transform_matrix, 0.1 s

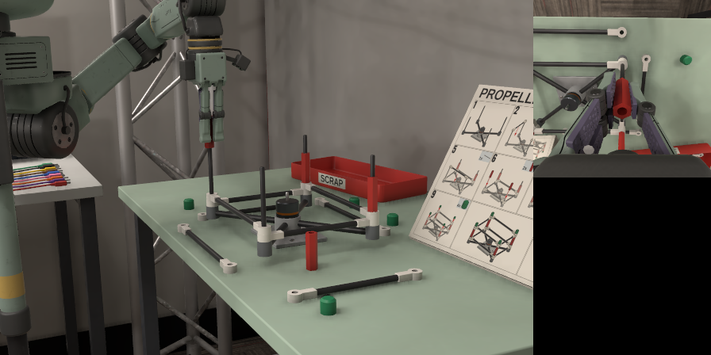R 479 -202 186, 0 0 -100, 22 98 0, 16. Base. Camera -239 -1395 389, 57 80 -21, 81 -58 -3
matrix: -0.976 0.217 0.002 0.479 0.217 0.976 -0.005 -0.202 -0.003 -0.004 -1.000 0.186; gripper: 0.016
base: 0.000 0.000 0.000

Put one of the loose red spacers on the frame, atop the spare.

matrix: -0.976 0.218 0.001 0.478 0.218 0.976 -0.005 -0.202 -0.002 -0.004 -1.000 0.181; gripper: 0.000
